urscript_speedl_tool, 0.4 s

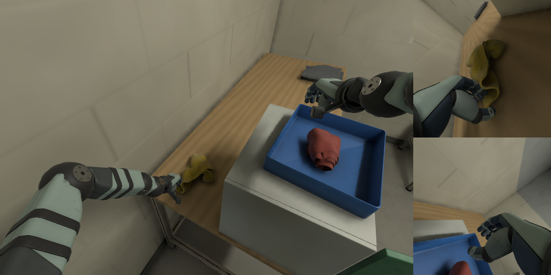R 270 288 419, 1 93 36, 1 -36 93, 33, tips 12 16 104, 17 62 105, 3 62 105, -11 63 102. L -132 746 465, 1 100 6, -33 6 -94, 28, tips 13 -19 104, 18 -59 105, 4 -60 105, -10 -60 102. Base. Head 0 43. Camera 766, 0 69 73, 100 0 0

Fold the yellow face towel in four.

speedl(in_tool([0.000, 0.000, 0.000, 0.00, 0.00, 0.00]), a=5) # right
rq_move(150) # right
set_thumb([0.000, 0.000, 0.000]) # right
set_index([0.000, 0.000, 0.000]) # right
set_middle([0.000, 0.000, 0.000]) # right
set_ring([0.000, 0.000, 0.000]) # right
speedl(in_tool([0.001, 0.001, 0.015, 0.00, 0.00, 0.00]), a=5) # left
rq_move(167) # left
set_thumb([0.000, 0.000, 0.000]) # left
set_index([0.000, 0.000, 0.000]) # left
set_middle([0.000, 0.000, 0.000]) # left
set_ring([0.000, 0.000, 0.000]) # left
set_base([0.000, 0.000, 0.000])
set_head([0.00, 0.00])
